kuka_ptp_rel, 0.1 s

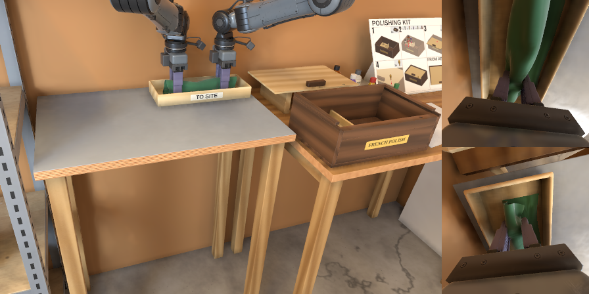R joints -9 6 -15 84 -12 -74 -54, 339 -172 893, 0 0 -100, -99 15 0, 28. L joints 6 -5 -38 65 0 -73 120, 362 -11 893, 0 0 -100, -99 15 0, 27. Torso joints 726. Base. Camera -692 467 1354, 73 -46 -51, -50 -86 6

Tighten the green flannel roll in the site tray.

R: PTP_REL {A1 0.82, A2 -0.15, A3 0.26, A4 -1.05, A5 -0.19, A6 0.23, A7 -0.16}
R: GRIP(24.1)
L: PTP_REL {A1 0.91, A2 -0.62, A3 0.35, A4 -1.75, A5 -0.07, A6 0.67, A7 -0.20}
L: GRIP(23.5)
